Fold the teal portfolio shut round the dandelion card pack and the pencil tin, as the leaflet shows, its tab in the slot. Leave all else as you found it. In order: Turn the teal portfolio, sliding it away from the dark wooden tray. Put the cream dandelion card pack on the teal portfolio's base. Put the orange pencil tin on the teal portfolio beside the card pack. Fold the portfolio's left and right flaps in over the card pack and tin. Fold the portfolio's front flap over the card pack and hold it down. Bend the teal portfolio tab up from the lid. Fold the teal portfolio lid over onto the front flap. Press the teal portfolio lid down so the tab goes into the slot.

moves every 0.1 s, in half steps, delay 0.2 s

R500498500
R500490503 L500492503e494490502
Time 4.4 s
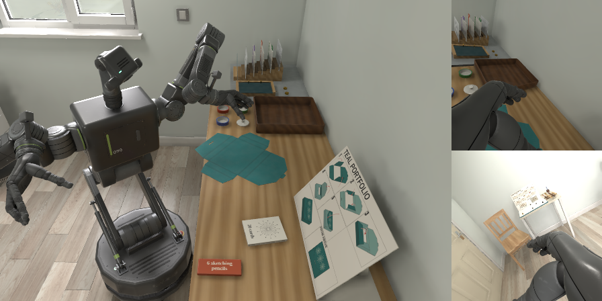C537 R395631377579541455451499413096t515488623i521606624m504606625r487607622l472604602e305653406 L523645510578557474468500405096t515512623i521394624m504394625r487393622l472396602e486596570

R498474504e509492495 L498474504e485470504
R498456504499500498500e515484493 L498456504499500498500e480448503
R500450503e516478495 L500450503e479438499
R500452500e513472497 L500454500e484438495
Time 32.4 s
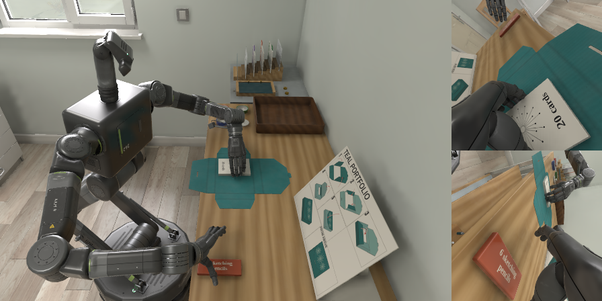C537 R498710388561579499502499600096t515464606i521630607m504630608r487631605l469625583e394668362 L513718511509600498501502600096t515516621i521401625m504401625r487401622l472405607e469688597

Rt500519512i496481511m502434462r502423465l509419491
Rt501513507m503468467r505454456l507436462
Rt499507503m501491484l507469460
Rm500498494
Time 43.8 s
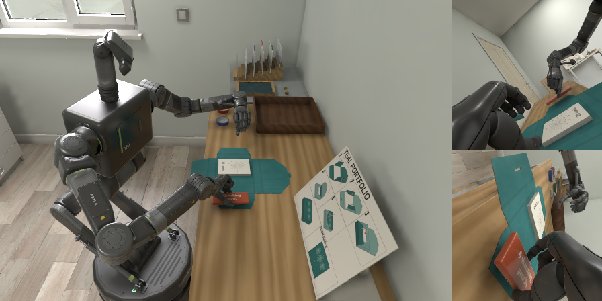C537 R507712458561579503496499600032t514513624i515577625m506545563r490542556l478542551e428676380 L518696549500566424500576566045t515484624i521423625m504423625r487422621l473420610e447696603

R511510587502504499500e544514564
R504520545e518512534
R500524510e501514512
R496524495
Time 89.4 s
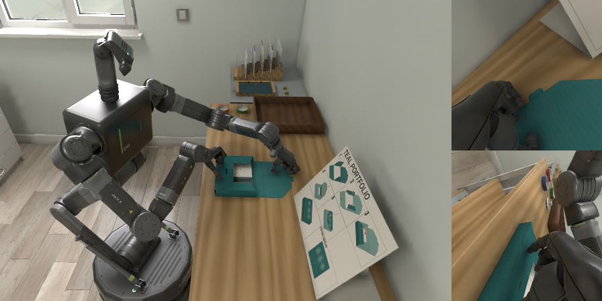C537 R499710498559581497505500600064t517491622i515597626m506544575r490540566l479539560e435703416 L567722503490600500401490503028t516482606i516422607m506457574r490460566l479461560e493687560

L494472499
L492466499i500505499
Ri501498500 L489462499i500505498
L484458499500500497500e506484511
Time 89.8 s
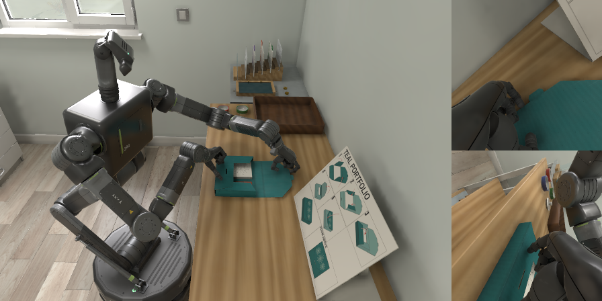C537 R499710498559581497505500600064t517491622i516596626m506544575r490540566l479539560e435703416 L566718503490599500401490503028t516482606i516422609m506457574r490460566l479461560e493686560

L482456499
Ri501498501 L477454500499500496500i501505498
L474458500499500496500
Ri501497501 L472460499501500494500i501506498
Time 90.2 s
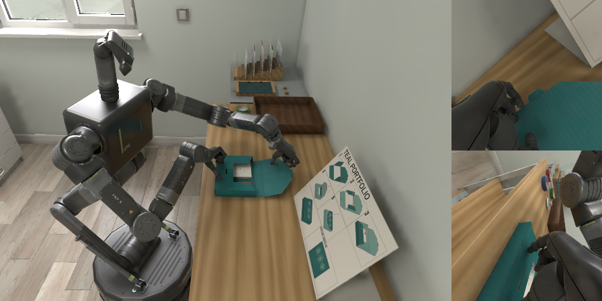C537 R499710498559581497505500600064t517491622i516596626m506544575r490540566l479539560e435703416 L565711504491600500400491503027t516482606i516423608m506457574r490460566l479461560e495683561

L472462499501500492500
Ri501498500 L469466499500500490500
L469472499500500490500i500504499
L472476499500500493500
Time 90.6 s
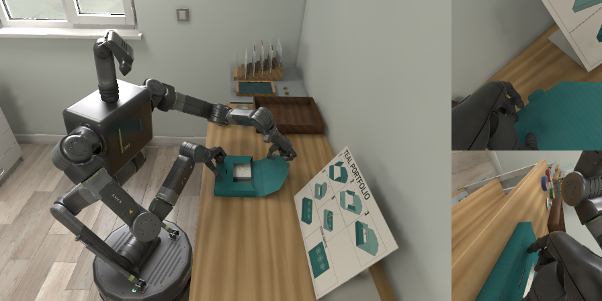C537 R499710498559581497505500600064t517491622i516596626m506544575r490540566l479539560e435703416 L560703504496600500400496503026t516482606i516424607m506457574r490460566l479461560e494682564

L480482497
L508494491500500503500
L535508483502500509500i500502500
L550522477501500512500i499498501
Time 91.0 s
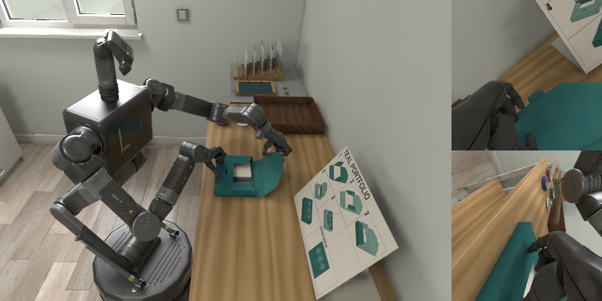C537 R499710498559581497505500600064t517491622i516596626m506544575r490540566l479539560e435703416 L556698504501600500400501503026t516482606i516426607m506457574r490460566l479461560e493682566

Ri501497501 L552534473500500513500i499496501
Ri500497501 L548550471500500513500
Ri500496501 L542558470500500510500
L530562477500500510500
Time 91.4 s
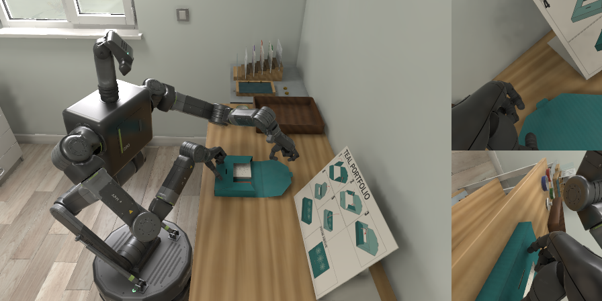C537 R499710498559581497505500600064t517491622i516596626m506544575r490540566l479539560e435703416 L564702500493600500400493503026t516482606i516426607m506457574r490460566l479461560e497680558

L522554486502500509500
L511532494501500504500
Ri501498500
L498500501
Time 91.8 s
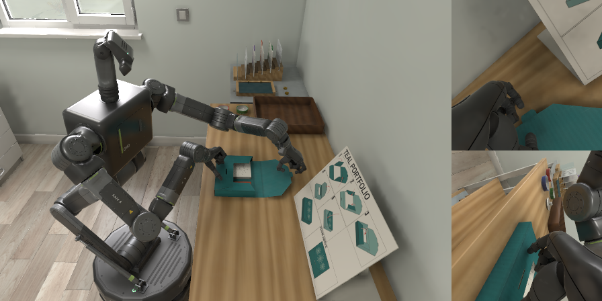C537 R499710498559581497505500600063t517491622i515595626m506544575r490540566l479539560e435703416 L571713495486599500401486503027t516482606i516424607m506457574r490460566l479461560e498680548

hold
hold
Ri501498501
hold
